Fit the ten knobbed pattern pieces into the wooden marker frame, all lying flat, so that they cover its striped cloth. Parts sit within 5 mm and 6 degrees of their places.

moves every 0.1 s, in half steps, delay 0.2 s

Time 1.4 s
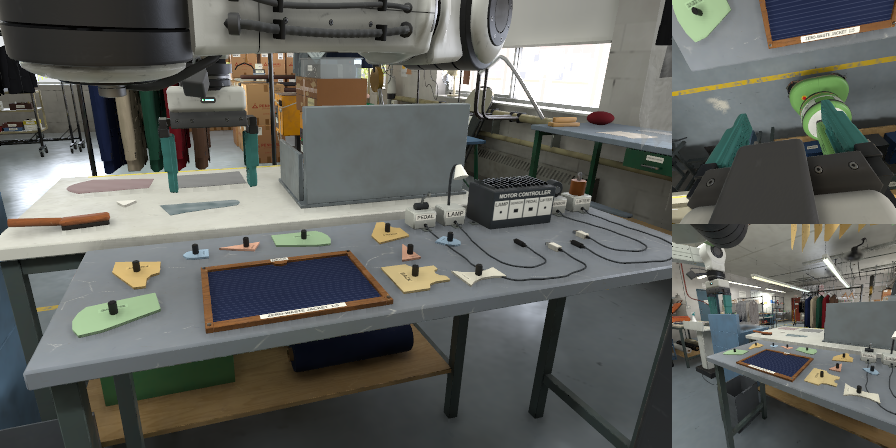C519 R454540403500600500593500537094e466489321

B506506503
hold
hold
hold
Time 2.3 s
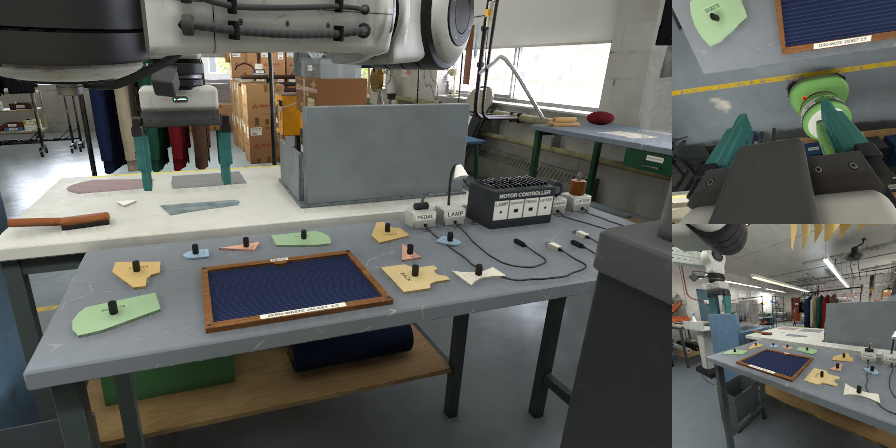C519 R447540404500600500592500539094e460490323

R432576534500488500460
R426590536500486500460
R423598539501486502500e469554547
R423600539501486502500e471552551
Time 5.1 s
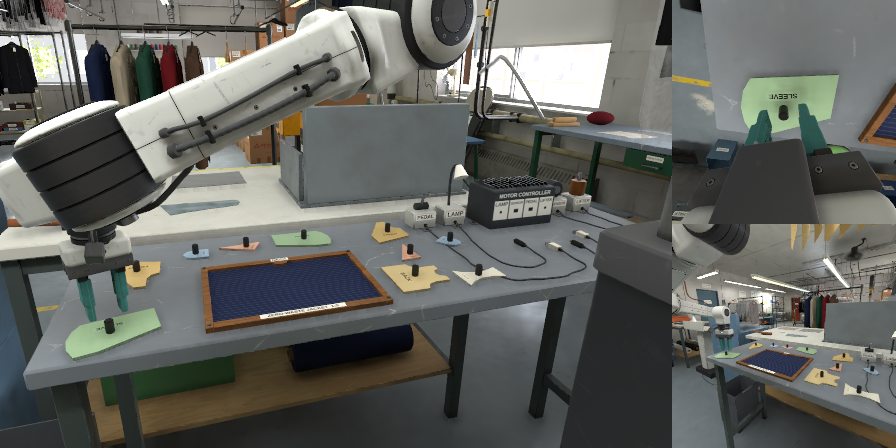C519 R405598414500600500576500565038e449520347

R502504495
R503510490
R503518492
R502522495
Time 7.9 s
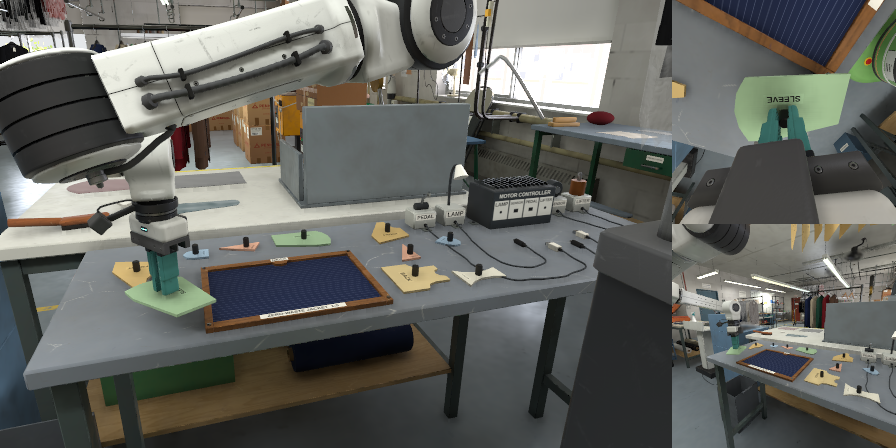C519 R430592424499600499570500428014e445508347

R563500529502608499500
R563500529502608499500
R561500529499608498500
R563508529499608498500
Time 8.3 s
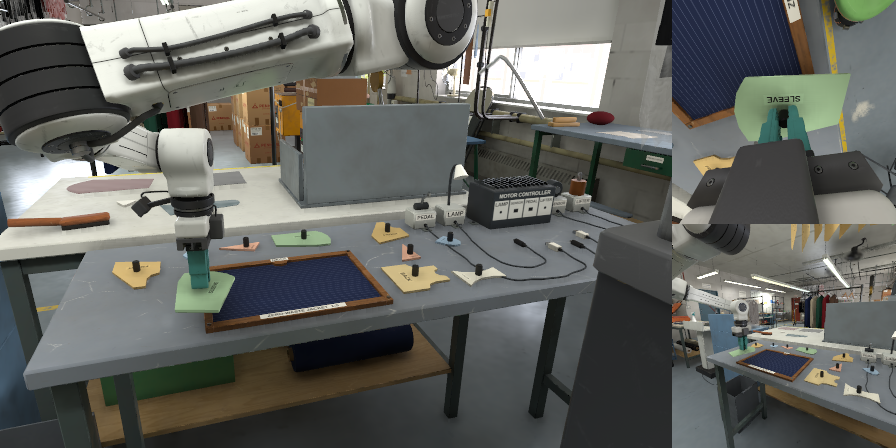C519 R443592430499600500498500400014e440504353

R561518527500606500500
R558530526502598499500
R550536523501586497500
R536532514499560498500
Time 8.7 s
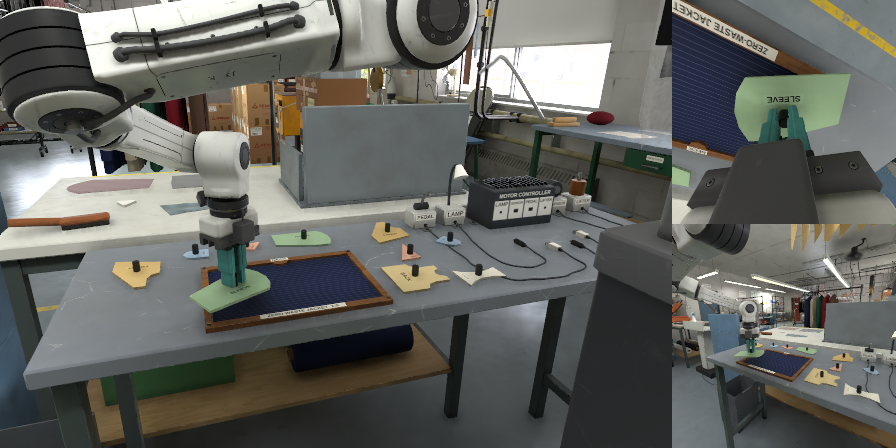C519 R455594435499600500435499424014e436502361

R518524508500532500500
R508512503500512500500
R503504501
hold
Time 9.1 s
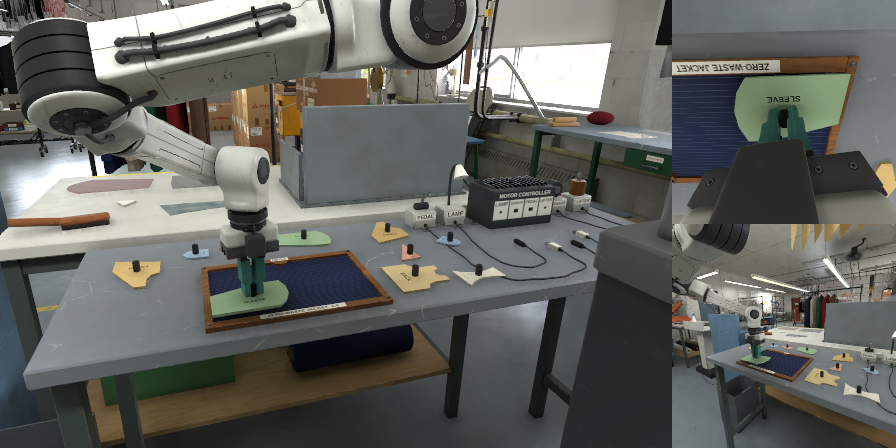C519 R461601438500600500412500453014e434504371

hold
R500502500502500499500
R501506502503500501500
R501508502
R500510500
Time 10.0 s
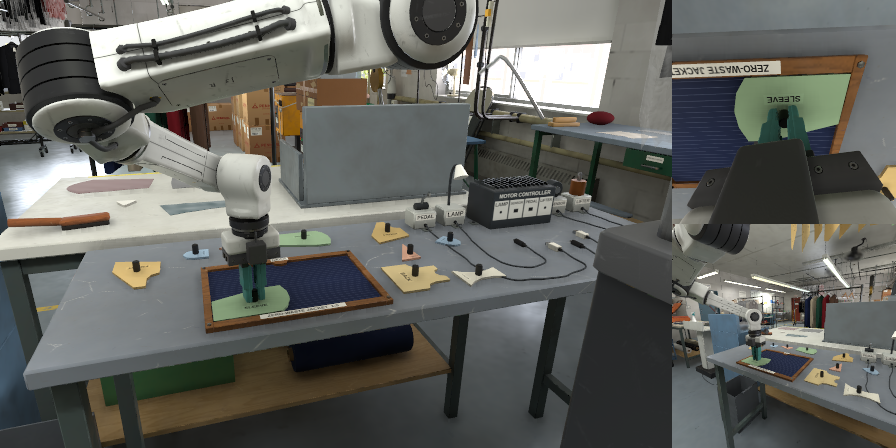C519 R461604439500600501412500453014e434505371

hold
R500500500500500500513
hold
hold
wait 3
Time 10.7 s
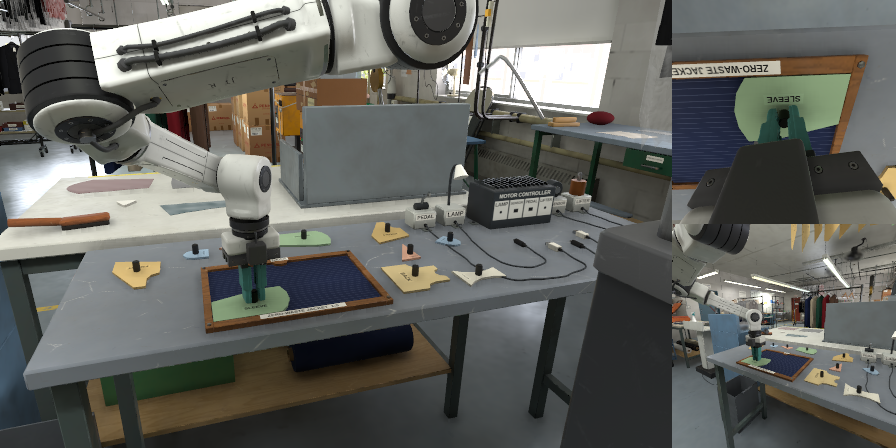C519 R461604439500600500412500453024e434506371

hold
hold
R502488499500500500511
R502476499
R500464500
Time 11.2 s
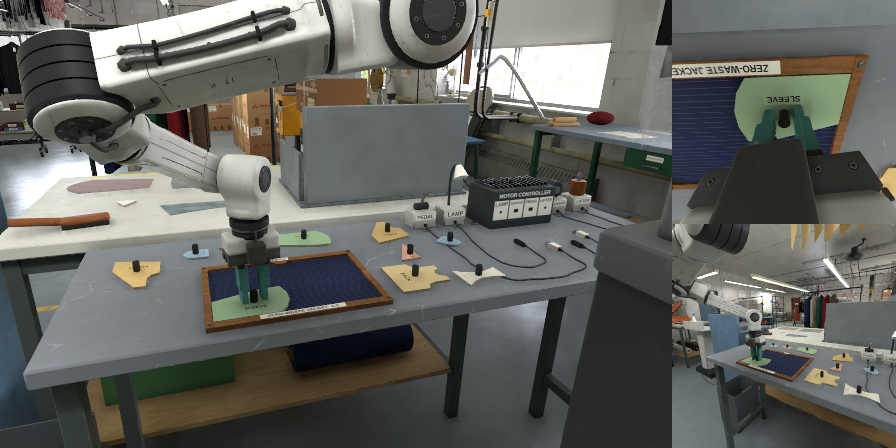C519 R461603439500600500412500453027e434505371

R505460502
R528466510
R552478522
R581490535
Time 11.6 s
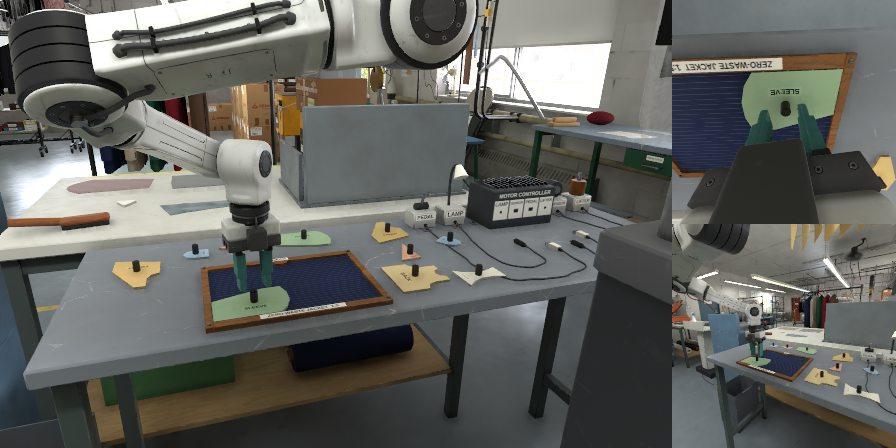C519 R463596439500600501412500453038e433501371

R603496543
R616500546
R618500548
R618500548
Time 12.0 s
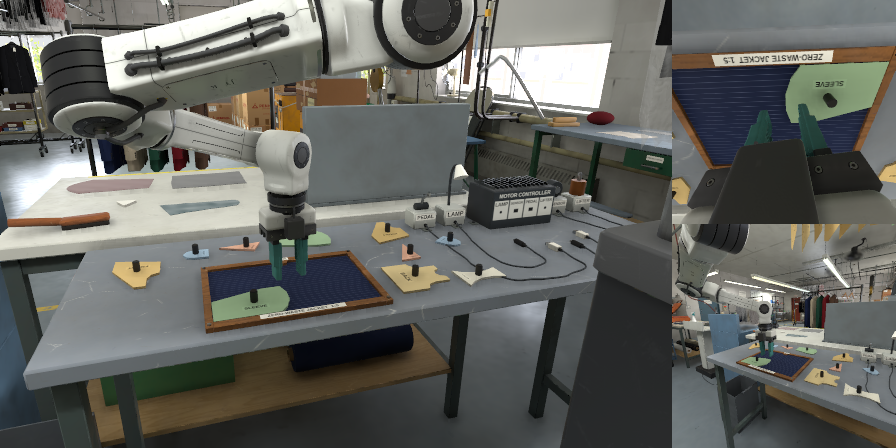C519 R480594447500600501412500453038e432506382

R618498548
R618500548499500498500
R616500548
R616504548e571558612
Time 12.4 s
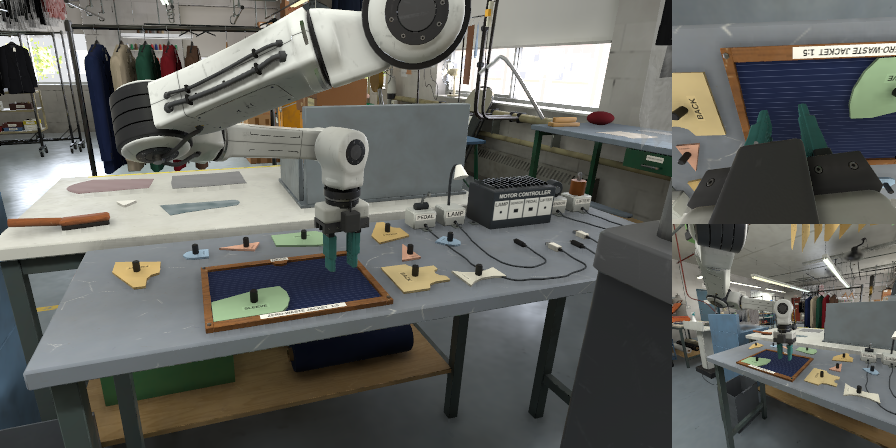C519 R508594458500600500412500453038e439522414

R616508546e581556605
R608512543
R595514538
R564512526
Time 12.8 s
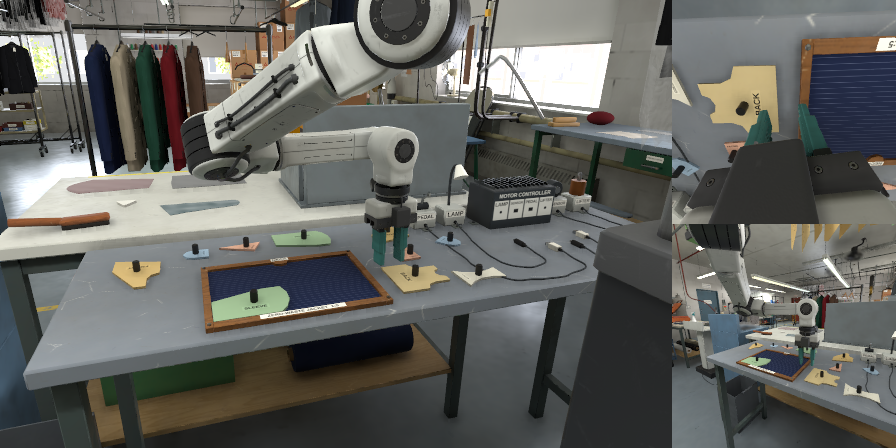C519 R529596467500600500412500453038e451530432

R536510514
R513504506
hold
hold
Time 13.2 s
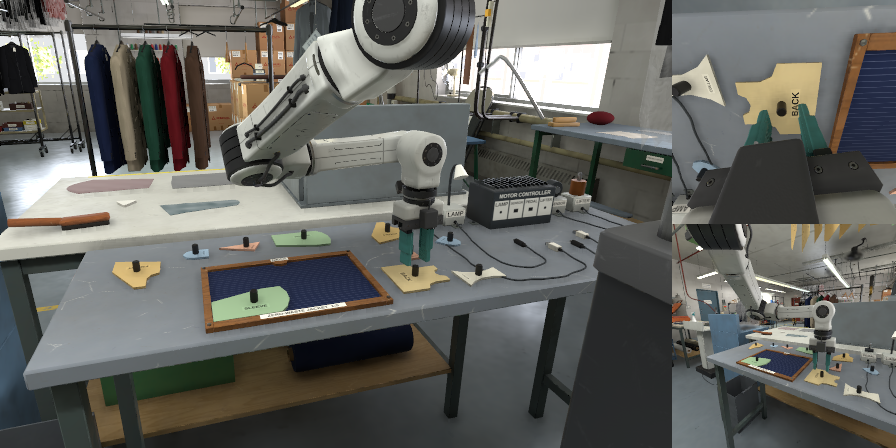C519 R541598472500600500412500453038e463536444

R498500501
R498502501
R501510502
R501520502
R501526502
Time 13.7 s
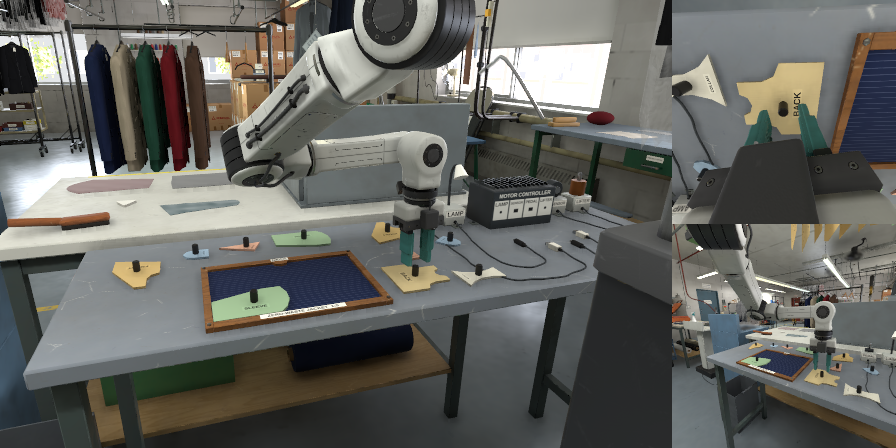C519 R541599472500600500412500453038e463536444

R500526500500500500462
R500520500
R500512500
R500506500
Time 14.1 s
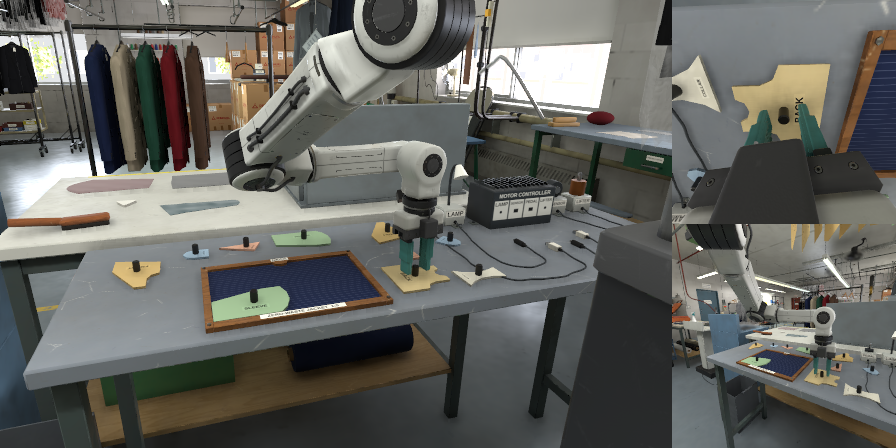C519 R541604472500600500412500453038e464538443

hold
hold
hold
hold
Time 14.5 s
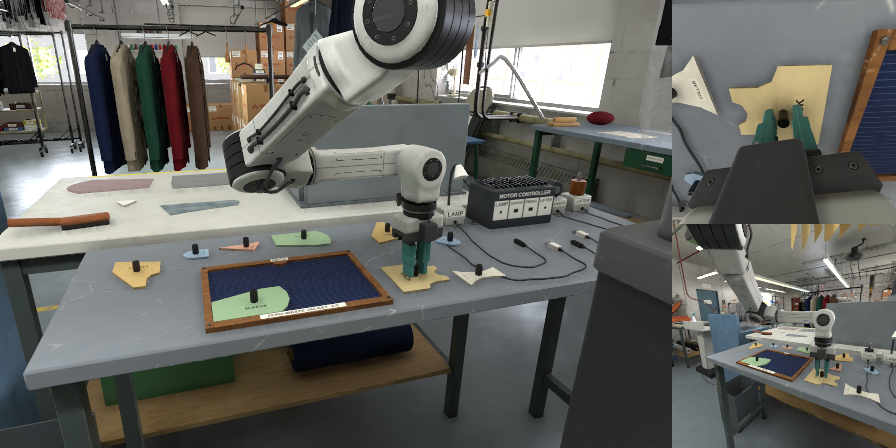C519 R541605472500600500412500453015e464538443

hold
hold
R500484500
R493466499500496500500
R473448498500482500500
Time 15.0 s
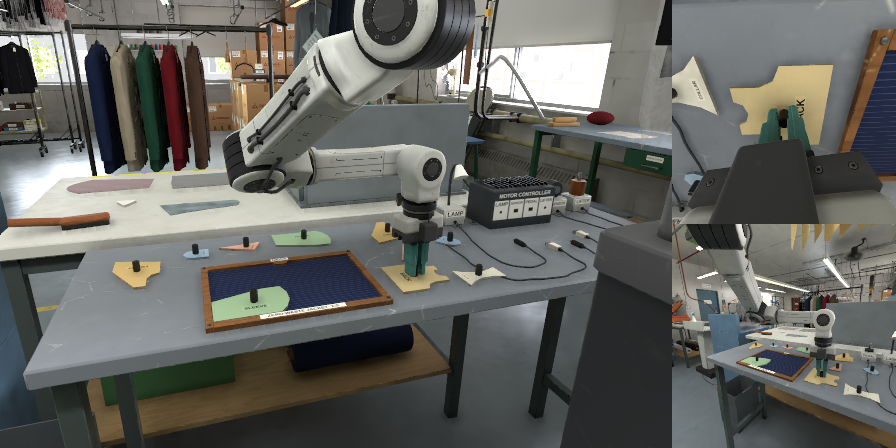C519 R541605472500600500412500453014e464538443

R445442498500466500500
R418450499500446500500
R395468497500432500500
R384484497500424500500
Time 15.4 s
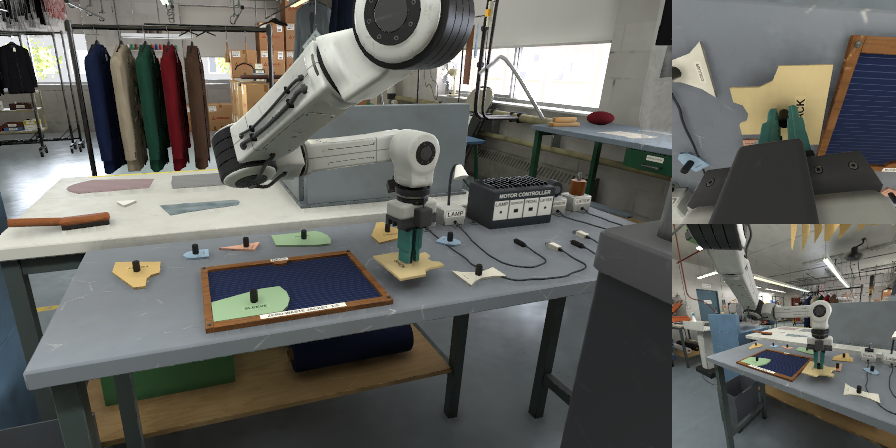C519 R536596472500600501418501443014e459535439

R380496496500422500500
R380500496500422500500
R380502496500422500500
R380508496498422501500
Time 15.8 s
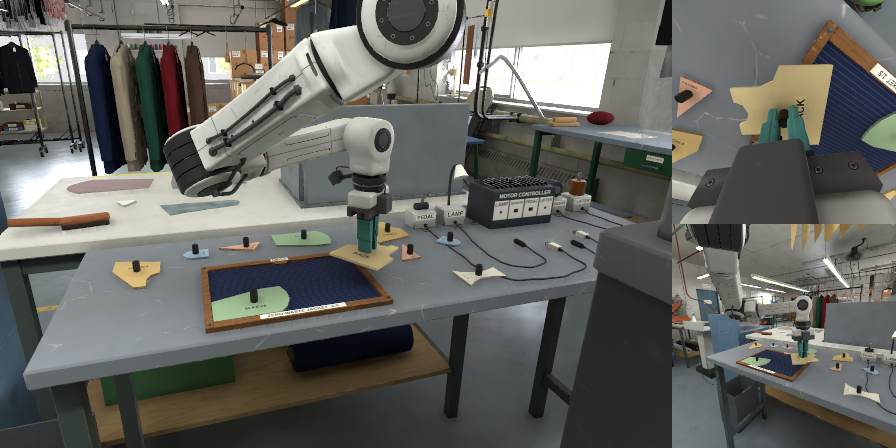C519 R509592471501600501465501406014e446535413

R383518497498422501500
R391530496500428500500
R404538497500438500500
R435534498500458500500
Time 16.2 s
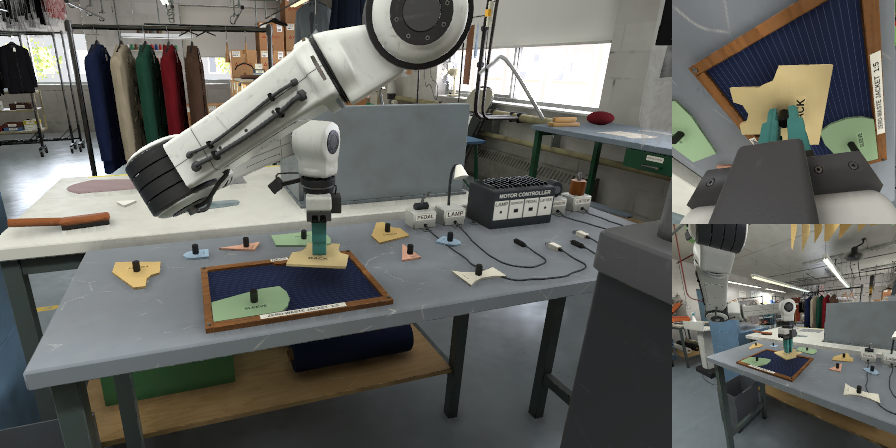C519 R484594471501600500522500402014e445537395

R463524500501476502500
R487512499501490502500
R498504501
hold
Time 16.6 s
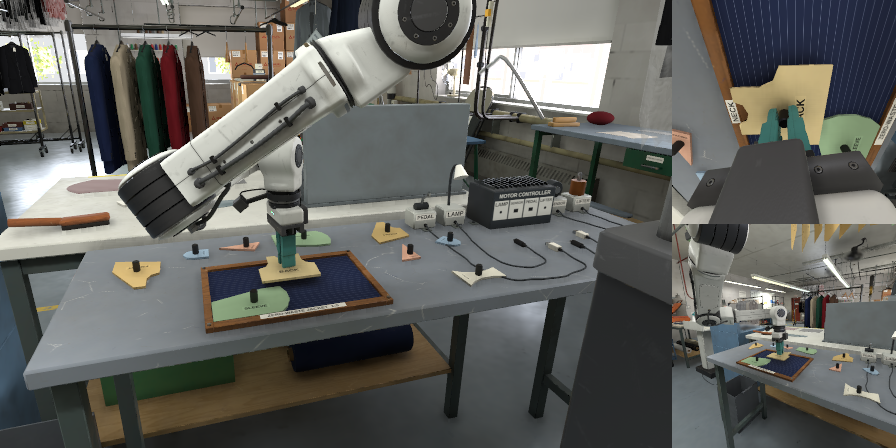C519 R472601470500600501548501412014e447540390

hold
R502502499
R500506500499500503500
R500508500
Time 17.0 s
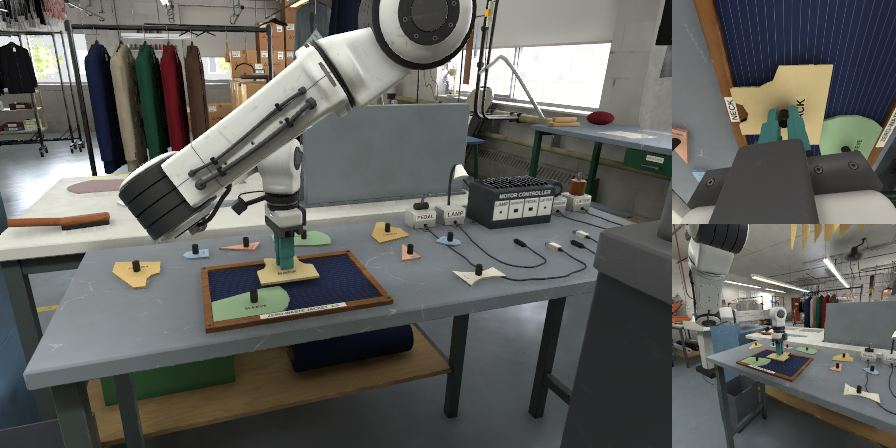C519 R472601470500600501548501412014e447540391

R501510502
R500510500
R500508500
hold
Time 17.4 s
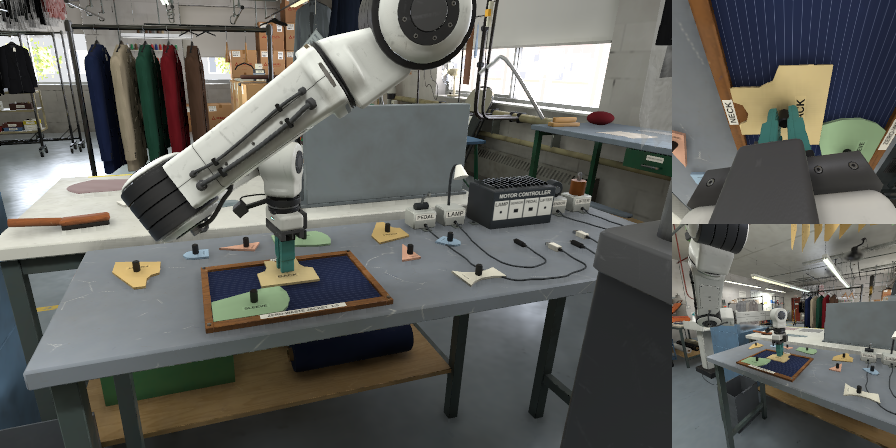C519 R472604470499600500548501412014e447541391

hold
R502500499500500500513
hold
hold
R500500500
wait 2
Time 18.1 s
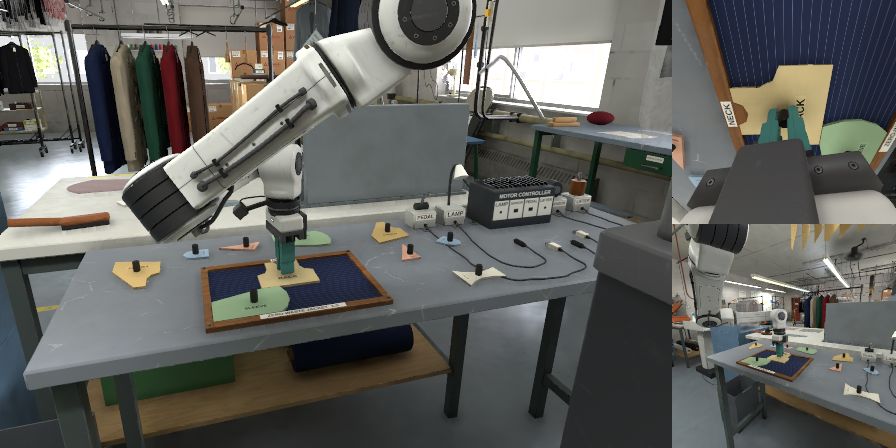C519 R472604470500600500548500412014e447541391

hold
hold
R500488500500500500511
R500476500
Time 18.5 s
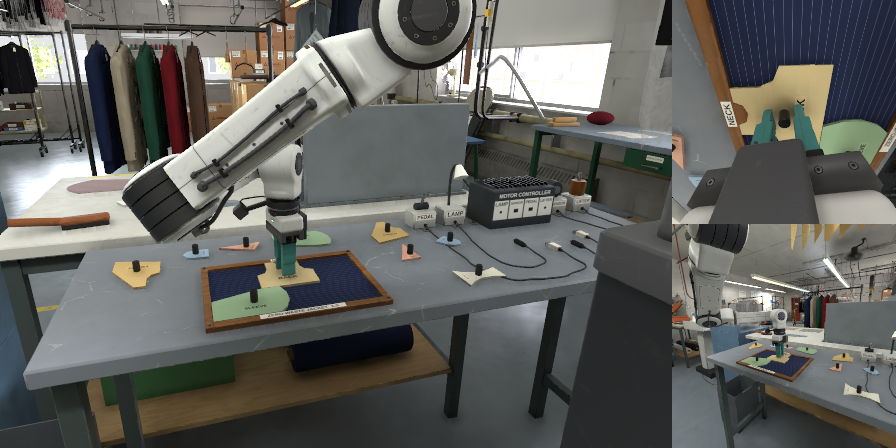C519 R472604470500600500548500412027e447541391

R498464501
R496458506
R484464524
R465478546
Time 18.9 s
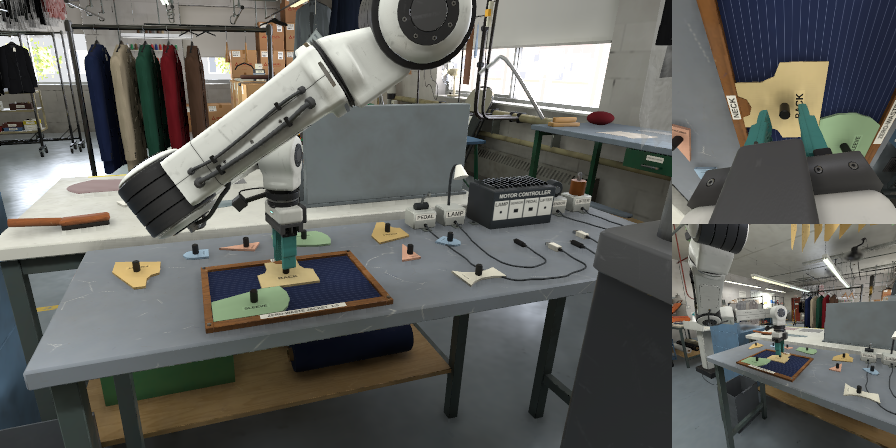C519 R471597471500600500548500412038e446538392

R445490574
R430498595
R423502604
R421506605
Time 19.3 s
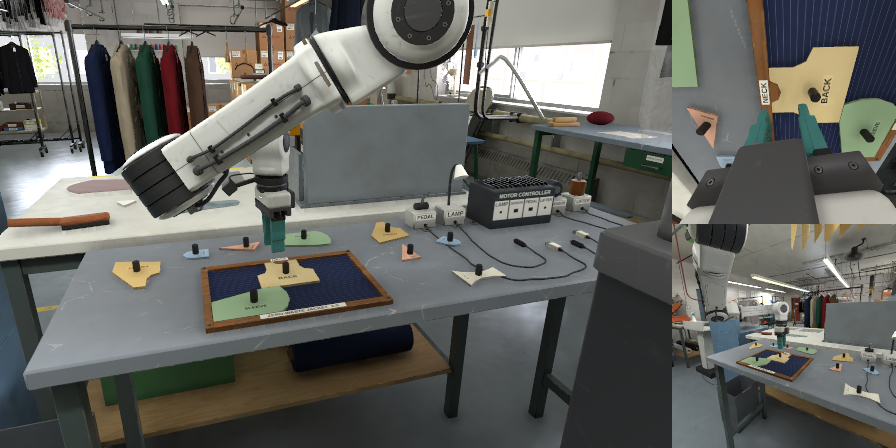C519 R461594485500600500548500412038e444534404

R425512599
R434516589
R455514559
R476510531
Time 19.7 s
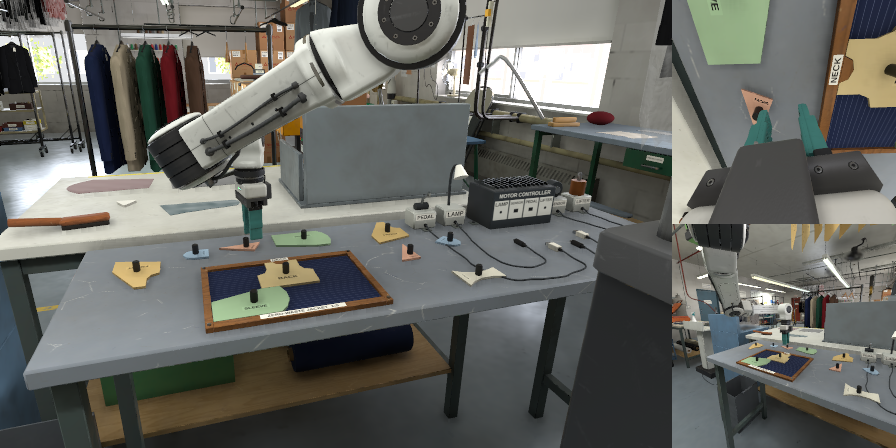C519 R445597505500600499548499412038e446529423

R488504513
R495502504
R500500500
R502500499500502500500
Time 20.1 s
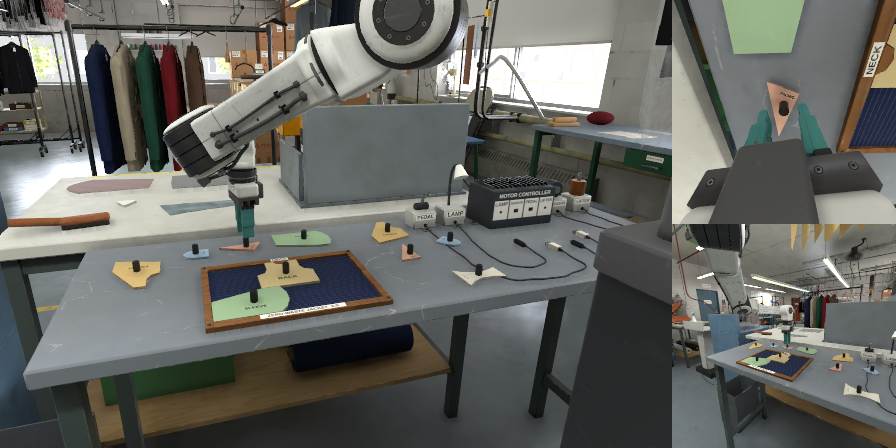C519 R442598510500600500548500412038e447528428

hold
R500500500500500500500
hold
R499510498
R499520498
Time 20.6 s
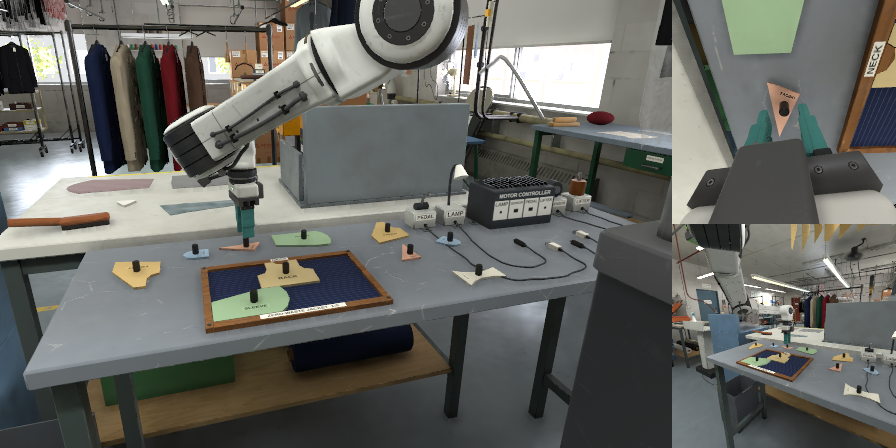C519 R442598510500600500547500412038e448528428

R500528500
R500528500500500500462
R502520499
R500510500
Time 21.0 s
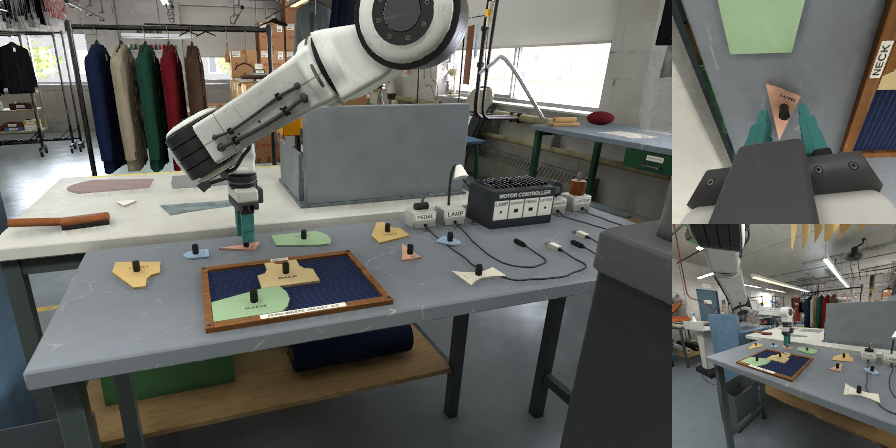C519 R442603510500600500547500412038e449530428

R500504500
hold
hold
hold
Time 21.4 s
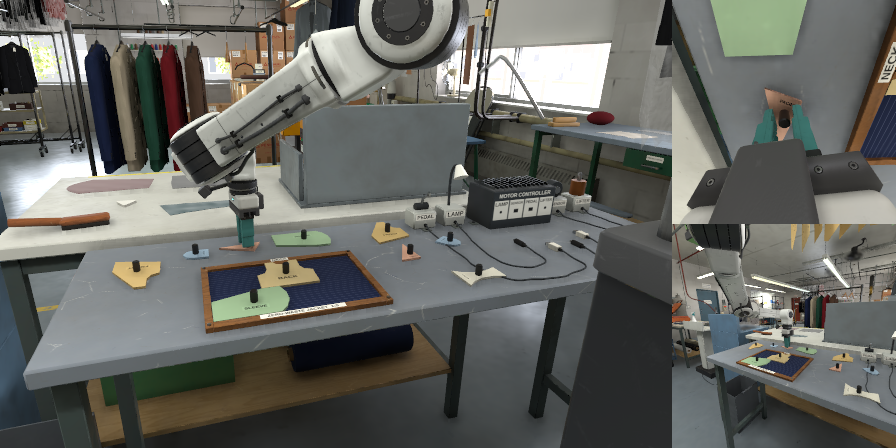C519 R442605510500600500547500412015e450531428

R500484500e493488499
R506466498500494500500
R523448493500478500500
R548442485500458500500
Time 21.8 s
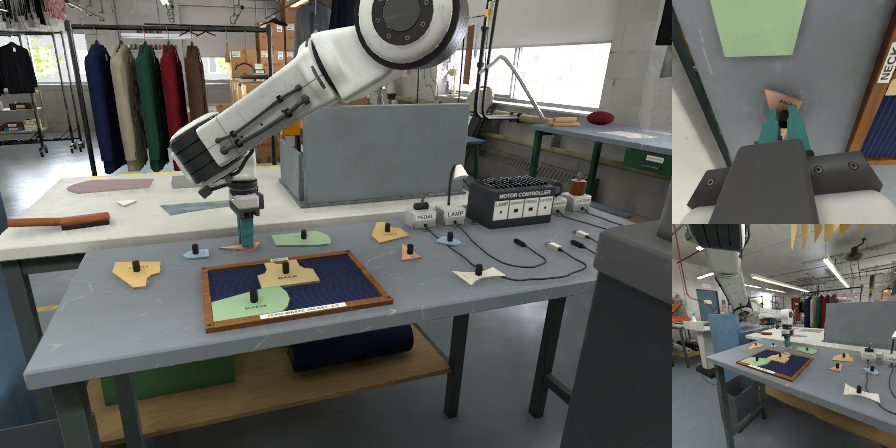C519 R442603510500600500548500412013e448529428

R573450477500434500500
R592468472499414498500e506528476
R602486470499404498500
R603496467499402498500
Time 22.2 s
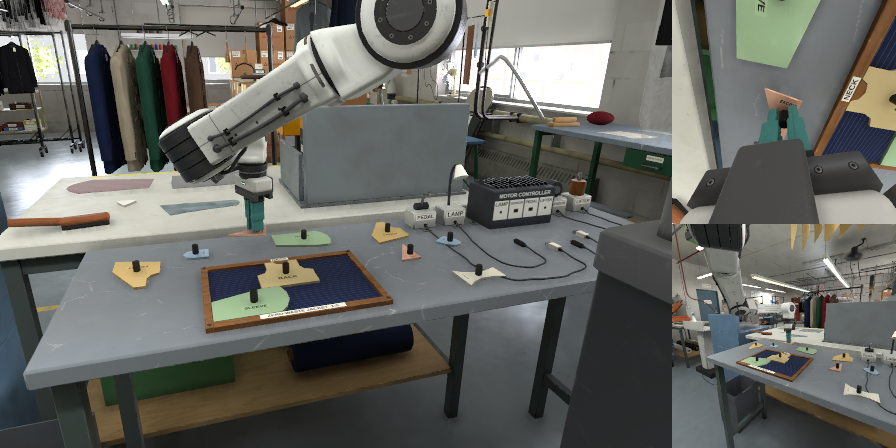C519 R454593506499600501576501435013e447532423

R605500467499402498500
R606502468497402499500
R604510469498402501500e552562494
R604520469500402500500e557560492
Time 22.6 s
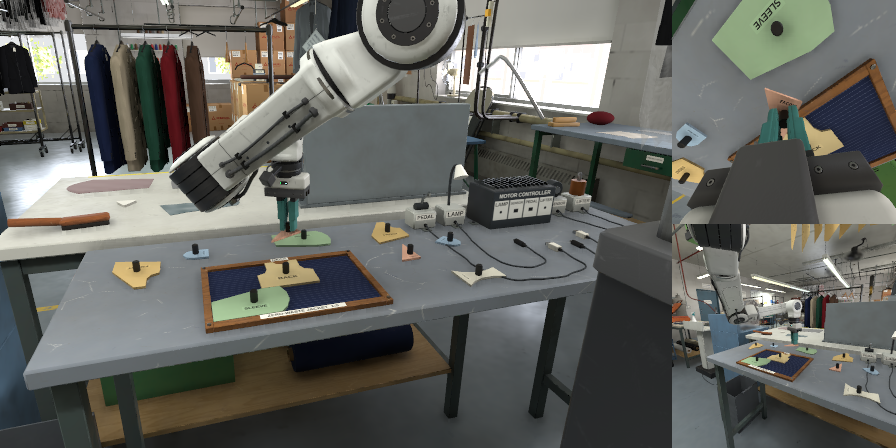C519 R475591499500600501600500500013e455544420

R596530470500410500500e541540494
R585536475499422498500e515514500
R557534481499444498500e500500504
R530526490499468498500e502502499
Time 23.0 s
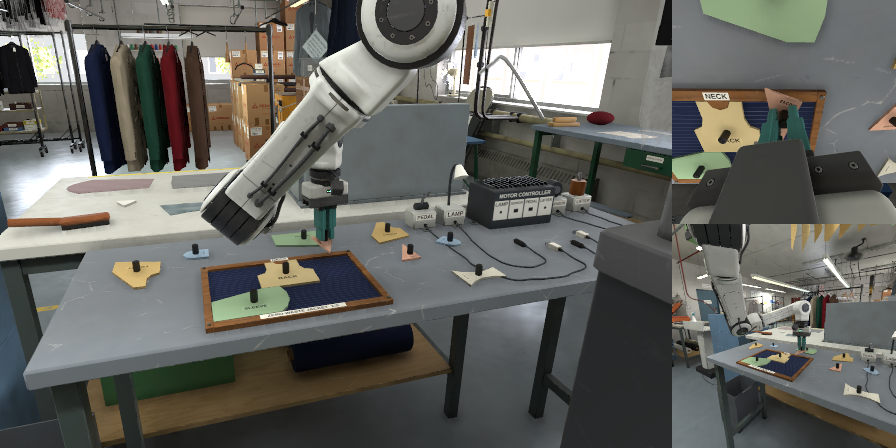C519 R494595494499600500582500557013e463552419

R511514496
R504504499500496500500
hold
hold
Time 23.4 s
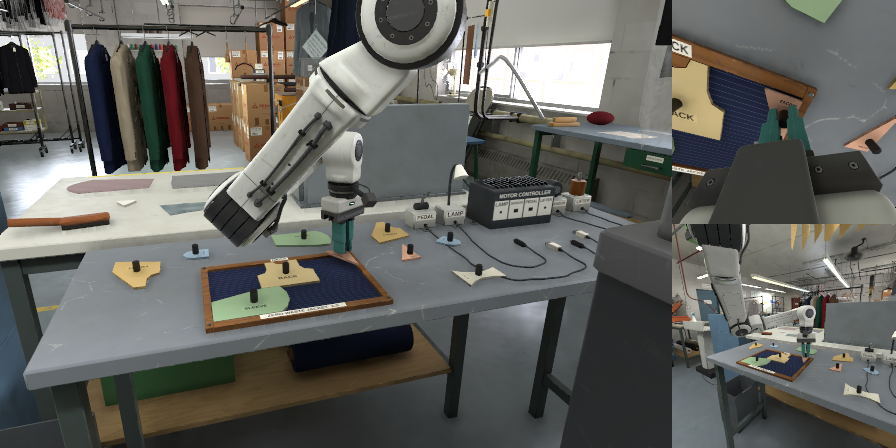C519 R502601491500600500564500577013e464553419

R500502500
R503506501
R502510499500498500500
R502510499
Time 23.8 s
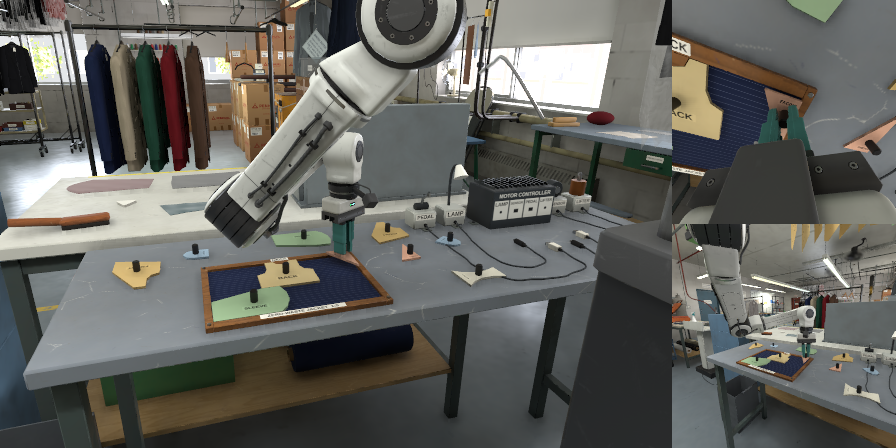C519 R502602492500600500563500577013e464553419

R500508500
R498506501
hold
hold
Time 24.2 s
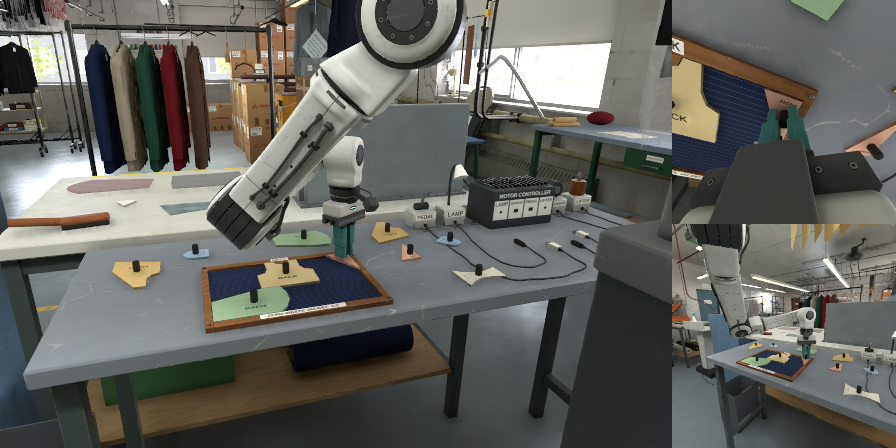C519 R503603492500600500563500578013e465554418

R500500500
hold
R502500499500500500514
hold
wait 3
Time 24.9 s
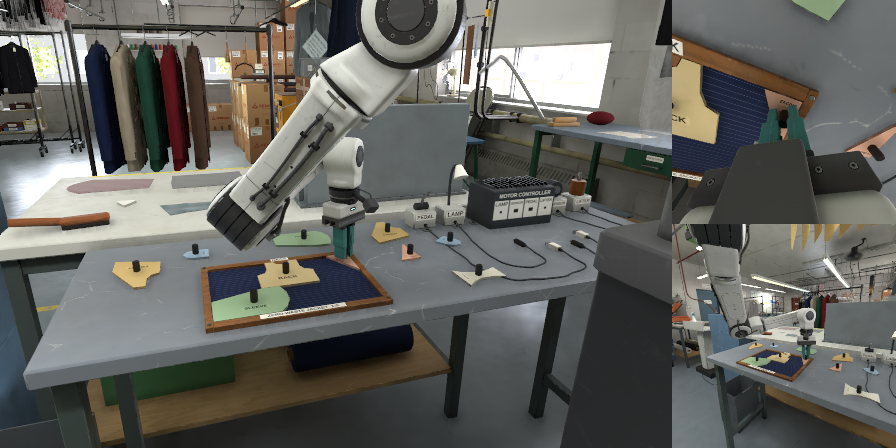C519 R503604491500600500563500578016e465554418

hold
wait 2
R500488500500500500511
R500476500
R500464500
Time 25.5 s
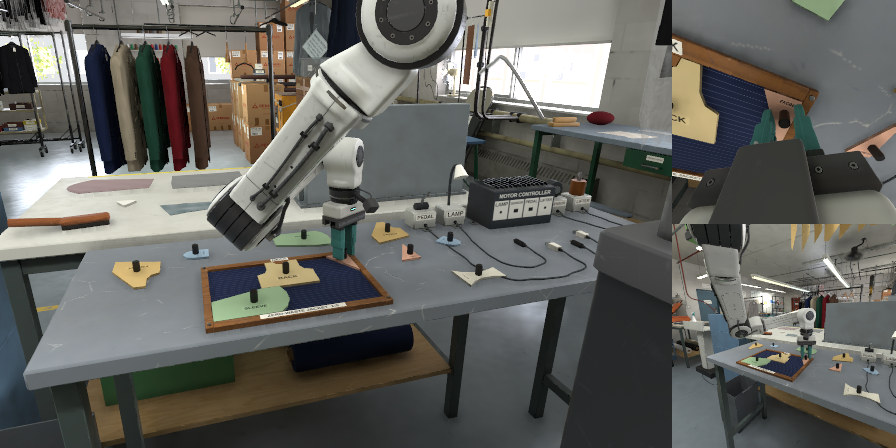C519 R503603492500600500563500578027e465554418

R507460501e480474521
R529466512e481466540
R551478525e494462561
R582490538e517470581
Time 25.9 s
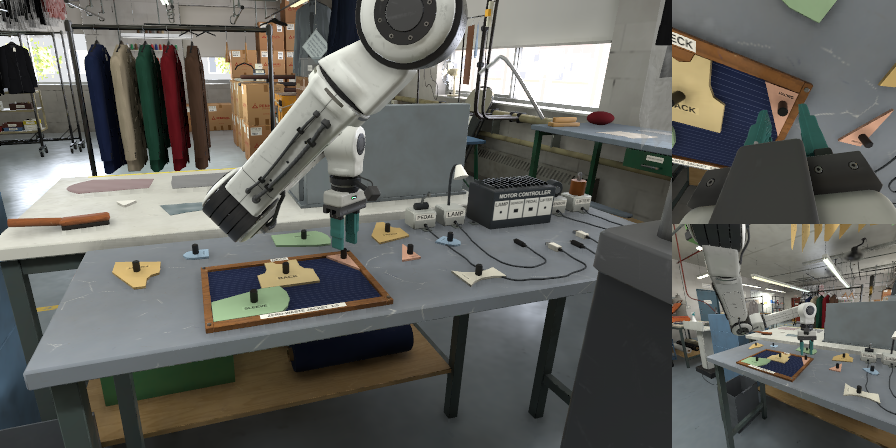C519 R505596493500600500562500578038e462549423

R604496549e545482592
R617500555e568494594
R617500556e577492590
R617500556e584488585
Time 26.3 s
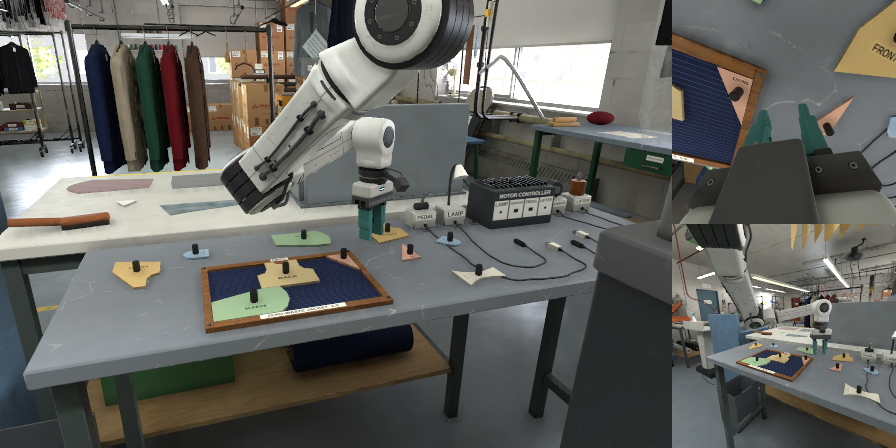C519 R522594501500600499563501578038e466545436

R619500556e588484581
R619504556e594480574
R617506556e598478566
R608510554e598476556
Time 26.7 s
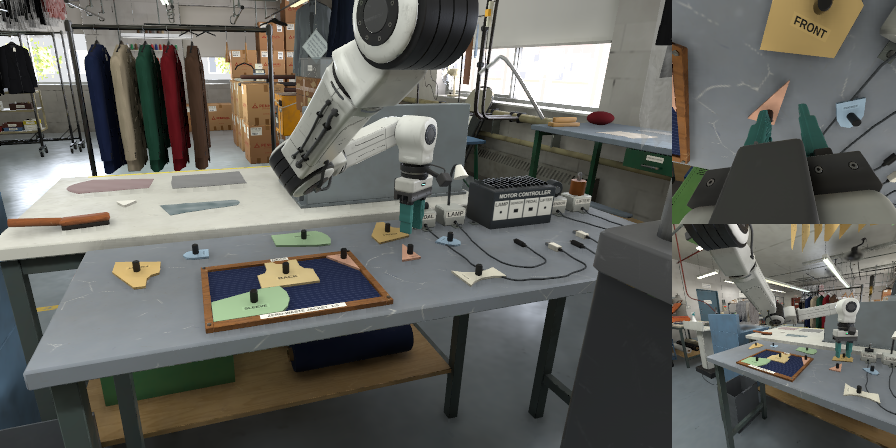C519 R550595514500600499563501578038e489542459

R594514546e591478543
R565514532e562484527
R535512516
R512504508
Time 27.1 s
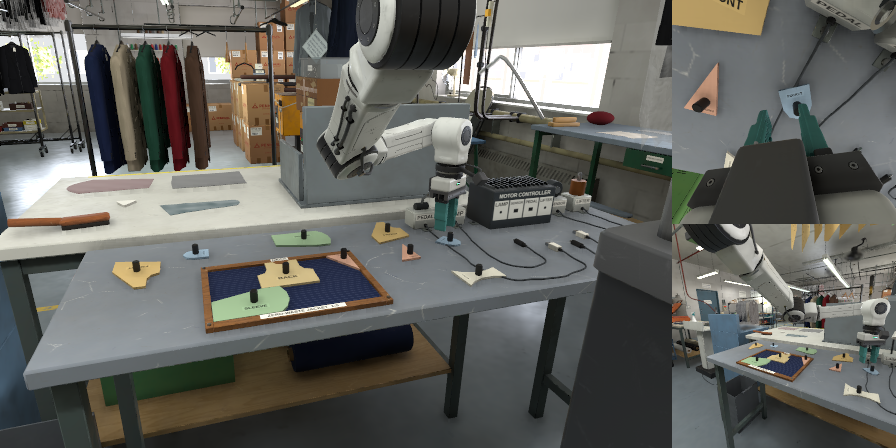C519 R569597523500600499563501578038e507537469

hold
R498500501
hold
hold
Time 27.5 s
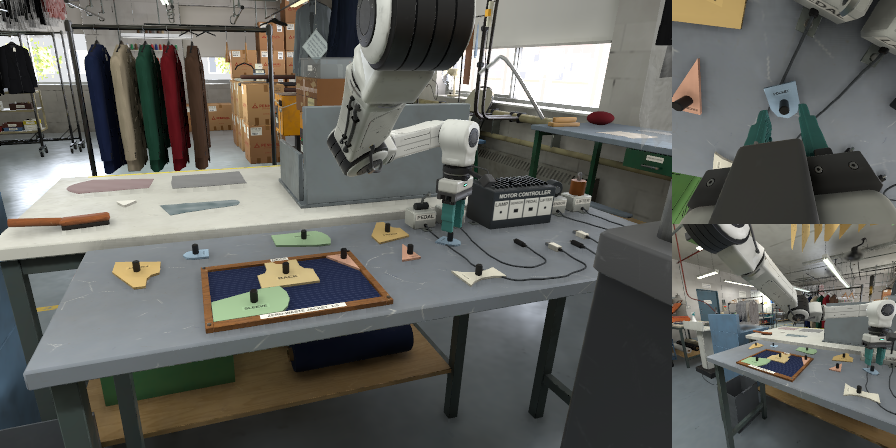C519 R571598524500600500563500578038e509536470

hold
R500510500
R500522500
R500528500
R500526500500500500462
